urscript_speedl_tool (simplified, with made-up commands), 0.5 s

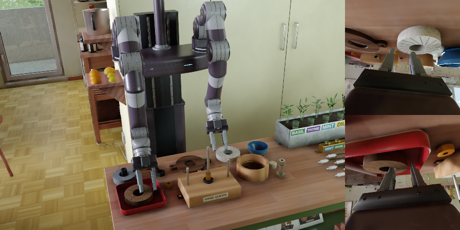R -132 771 1045, 14 73 -67, 96 6 27, 41. L 175 758 1305, 8 74 -67, 100 -5 6, 41. Base. Camera 807, -2 41 91, 100 5 0

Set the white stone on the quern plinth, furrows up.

right: speedl(in_tool([-0.001, -0.001, -0.002, 0.00, 0.00, 0.00]), a=5)
right: rq_move(145)
left: speedl(in_tool([0.017, -0.003, 0.017, 0.00, 0.00, 0.00]), a=5)
left: rq_move(144)
set_base([0.000, 0.000, 0.000])
